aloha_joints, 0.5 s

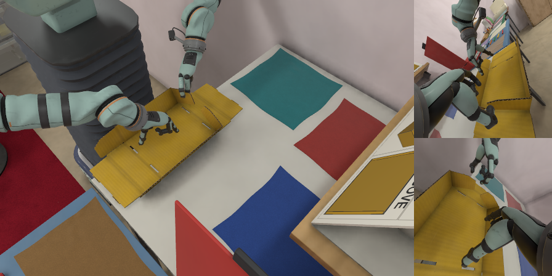R joints 60 45 -74 95 88 -48 2, 456 -64 72, -2 -3 -100, 35 94 -3, 61, tips 13 -11 103, 12 89 104, 5 37 62. L joints 36 54 -60 117 49 -39 29, 401 88 86, 14 -20 -97, -56 79 -25, 33, tips 13 -8 92, 13 -71 93, 5 -37 63. Torso joints 314. Base. Camera 915 -334 780, -42 41 -81, 71 71 -1
[0.620, 0.951, -1.043, 2.047, 0.856, -0.672, 0.501, 0.41, 0.013, -0.008, 0.092, 0.013, -0.071, 0.093, 0.005, -0.037, 0.063, 1.048, 0.780, -1.300, 1.650, 1.530, -0.832, 0.038, 0.76, 0.013, -0.011, 0.103, 0.012, 0.089, 0.104, 0.005, 0.037, 0.062, 0.314, 0.000, 0.000, 0.000]

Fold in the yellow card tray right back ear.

[0.776, 0.916, -1.091, 2.017, 1.013, -0.826, 0.550, 0.52, 0.013, -0.001, 0.100, 0.013, -0.078, 0.101, 0.005, -0.037, 0.063, 1.101, 0.835, -1.305, 1.707, 1.410, -0.945, 0.490, 0.75, 0.012, -0.011, 0.103, 0.012, 0.090, 0.104, 0.005, 0.037, 0.062, 0.314, 0.000, 0.000, 0.000]
